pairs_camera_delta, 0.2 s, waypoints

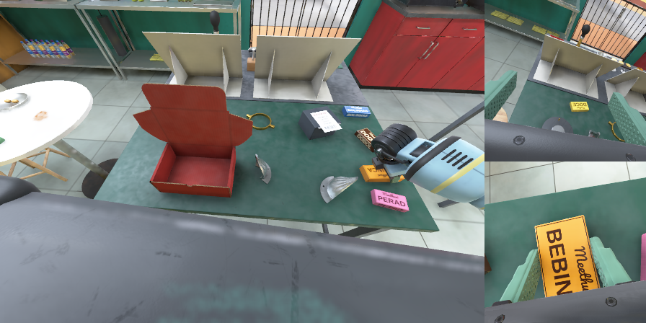R 531 37 583, 57 45 68, 1 83 -56, 58. L -391 -264 258, 10 -59 80, 99 -2 -14, 110. Base. Head 8 56. Camera 1368, 0 -56 -83

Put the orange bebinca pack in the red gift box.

R: position x=+0 y=-6 z=-10 rotation rx=+0.1 ry=-0.1 rz=+0.0 grip=-11 | L: position x=+0 y=+0 z=+0 | head pan=+0.2 tilt=+0.0
